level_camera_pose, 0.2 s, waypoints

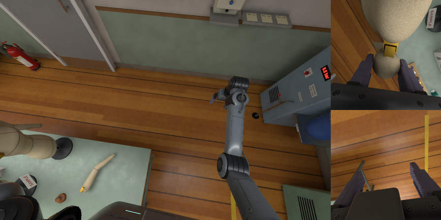R 337 712 323, 0 100 0, 98 0 -19, 94. L -852 565 166, 11 99 -8, -73 3 -68, 49. Base. Camera 981, 0 93 36, 100 0 0
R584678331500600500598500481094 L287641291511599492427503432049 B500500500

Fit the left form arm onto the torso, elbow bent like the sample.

L287642291511599492427503432040
